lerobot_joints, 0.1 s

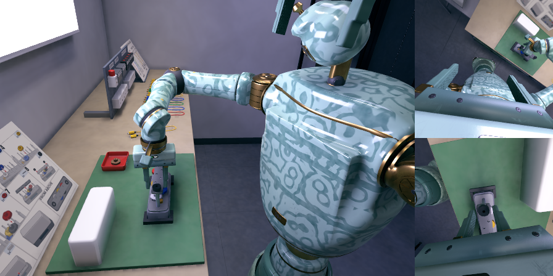R joints 97 49 -92 113 -125 106 136, 446 -209 143, 1 0 -100, 96 -27 0, 38. L joints 170 22 -102 81 -91 145 -173, 298 107 594, 17 0 -99, 0 -100 0, 110. Torso joints 328. Base. Camera 594 389 631, -40 -78 -48, -90 44 4
{"right_j1.pos": 96.6, "right_j2.pos": 48.7, "right_j3.pos": -92.0, "right_j4.pos": 113.1, "right_j5.pos": -125.3, "right_j6.pos": 106.0, "right_j7.pos": 136.3, "right_grip.pos": 35, "left_j1.pos": 170.5, "left_j2.pos": 22.4, "left_j3.pos": -101.5, "left_j4.pos": 81.5, "left_j5.pos": -90.8, "left_j6.pos": 144.8, "left_j7.pos": -173.1, "left_grip.pos": 100, "t1.pos": 327.9, "forward.pos": 0.0, "left.pos": 0.0, "turn_left.pos": 0.0}

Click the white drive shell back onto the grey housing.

{"right_j1.pos": 98.3, "right_j2.pos": 46.8, "right_j3.pos": -91.9, "right_j4.pos": 106.6, "right_j5.pos": -124.0, "right_j6.pos": 107.2, "right_j7.pos": 132.0, "right_grip.pos": 35, "left_j1.pos": 170.4, "left_j2.pos": 22.4, "left_j3.pos": -101.5, "left_j4.pos": 81.4, "left_j5.pos": -90.8, "left_j6.pos": 144.8, "left_j7.pos": -173.2, "left_grip.pos": 100, "t1.pos": 327.9, "forward.pos": 0.0, "left.pos": 0.0, "turn_left.pos": 0.0}
